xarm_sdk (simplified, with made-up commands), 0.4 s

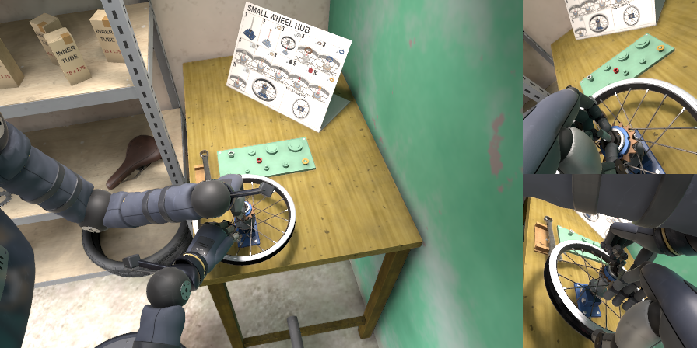R 404 164 115, 18 29 -94, 50 80 34, 40, tips 15 20 124, 21 75 125, 4 74 126, -12 75 122, -27 77 109. L 475 263 111, 14 0 -99, -12 -99 -2, 6, tips 17 -31 106, 18 -61 108, 6 -43 74, -10 -40 66, -21 -39 60. Base. Camera 475 -289 897, 6 63 -77, 98 -17 -6
right.set_servo_cartesian([404.1, 164.5, 115.3, 160.1, -0.1, 147.8])
right.set_gripper_position(353)
right.move_thumb(14.8, 19.6, 124.0)
right.move_index(20.9, 74.6, 125.3)
right.move_middle(3.9, 74.2, 125.5)
right.move_ring(-12.4, 75.0, 121.5)
right.move_little(-27.1, 76.9, 109.1)
left.set_servo_cartesian([475.3, 262.9, 110.5, -179.0, -8.2, -6.9])
left.set_gripper_position(55)
left.move_thumb(17.2, -30.7, 106.4)
left.move_index(18.0, -60.5, 108.1)
left.move_middle(6.0, -43.3, 74.2)
left.move_ring(-9.8, -40.1, 66.2)
left.move_little(-21.1, -39.0, 59.8)
base.move(0.0, 0.0, 0.0)

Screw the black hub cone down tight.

right.set_servo_cartesian([404.0, 164.7, 115.2, 160.1, -0.1, 147.8])
right.set_gripper_position(357)
right.move_thumb(14.9, 18.7, 124.3)
right.move_index(20.9, 74.8, 125.2)
right.move_middle(4.0, 74.0, 125.2)
right.move_ring(-12.3, 74.4, 121.5)
right.move_little(-27.1, 77.1, 109.0)
left.set_servo_cartesian([476.2, 263.6, 110.0, -179.0, -8.1, -42.5])
left.set_gripper_position(0)
left.move_thumb(18.9, -43.3, 100.6)
left.move_index(20.6, -47.9, 100.9)
left.move_middle(6.0, -43.3, 71.2)
left.move_ring(-9.9, -40.1, 63.2)
left.move_little(-20.6, -38.9, 56.7)
